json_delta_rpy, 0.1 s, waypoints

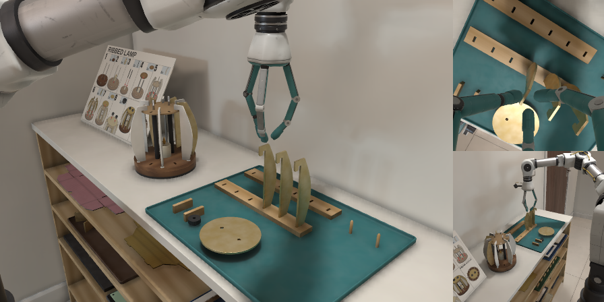R 569 -207 192, 0 0 -100, 7 -100 0, 17, tips 0 -15 200, 13 7 199, -13 7 199. Base. Camera 59 -779 478, 54 75 -39, 81 -58 -1

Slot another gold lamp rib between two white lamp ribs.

{"arm": {"position": {"x": 0.5, "y": 0.3, "z": -3.1}, "rotation": {"roll": 0.2, "pitch": -0.3, "yaw": 0.3}, "thumb": {"thumb_x": 0.0, "thumb_y": 0.1, "thumb_z": 0.0}, "index": {"index_x": 0.2, "index_y": -0.1, "index_z": -0.1}, "middle": {"middle_x": -0.6, "middle_y": 0.5, "middle_z": 0.0}}, "base": {"forward": 0.0, "left": 0.3, "turn_left": 0.0}}
